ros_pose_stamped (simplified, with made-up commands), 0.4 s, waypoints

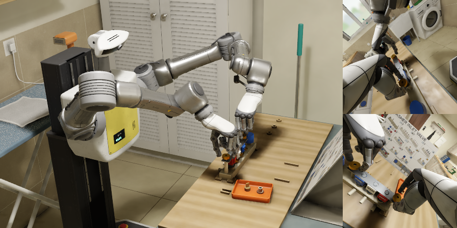R 598 -98 111, 3 -1 -100, 100 7 3, 19, tips 14 26 134, 16 73 136, 7 48 70, -11 46 63. L 598 58 111, 0 -2 -100, 0 100 -2, 15, tips 15 -29 134, 17 -72 135, 7 -48 68, -12 -47 60. Base. Camera 1184 -1476 954, -45 79 -42, 88 47 -6
right_pose: {position: {x: 0.5985, y: -0.0979, z: 0.1109}, orientation: {x: 0.682, y: 0.731, z: 0.007, w: 0.017}}
right_gripper: {position: 0.0186}
right_thumb: {thumb_x: 0.0144, thumb_y: 0.0256, thumb_z: 0.1344}
right_index: {index_x: 0.0161, index_y: 0.0730, index_z: 0.1357}
right_middle: {middle_x: 0.0071, middle_y: 0.0476, middle_z: 0.0700}
right_ring: {ring_x: -0.0115, ring_y: 0.0461, ring_z: 0.0629}
left_pose: {position: {x: 0.5981, y: 0.0579, z: 0.1110}, orientation: {x: 0.002, y: 1.000, z: -0.010, w: 0.000}}
left_gripper: {position: 0.0148}
left_thumb: {thumb_x: 0.0151, thumb_y: -0.0291, thumb_z: 0.1338}
left_index: {index_x: 0.0172, index_y: -0.0718, index_z: 0.1355}
left_middle: {middle_x: 0.0068, middle_y: -0.0483, middle_z: 0.0679}
left_ring: {ring_x: -0.0116, ring_y: -0.0471, ring_z: 0.0600}
base: {forward: 0.0000, left: 0.0000, turn_left: 0.000}

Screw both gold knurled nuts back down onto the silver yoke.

right_pose: {position: {x: 0.5976, y: -0.0982, z: 0.1117}, orientation: {x: 0.378, y: 0.926, z: 0.017, w: 0.006}}
right_gripper: {position: 0.0170}
right_thumb: {thumb_x: 0.0144, thumb_y: 0.0276, thumb_z: 0.1344}
right_index: {index_x: 0.0158, index_y: 0.0743, index_z: 0.1357}
right_middle: {middle_x: 0.0071, middle_y: 0.0467, middle_z: 0.0792}
right_ring: {ring_x: -0.0105, ring_y: 0.0435, ring_z: 0.0708}
left_pose: {position: {x: 0.5969, y: 0.0568, z: 0.1124}, orientation: {x: -0.352, y: 0.936, z: -0.020, w: 0.008}}
left_gripper: {position: 0.0163}
left_thumb: {thumb_x: 0.0154, thumb_y: -0.0283, thumb_z: 0.1338}
left_index: {index_x: 0.0162, index_y: -0.0728, index_z: 0.1355}
left_middle: {middle_x: 0.0068, middle_y: -0.0482, middle_z: 0.0771}
left_ring: {ring_x: -0.0113, ring_y: -0.0439, ring_z: 0.0699}
base: {forward: -0.0001, left: 0.0000, turn_left: 0.000}
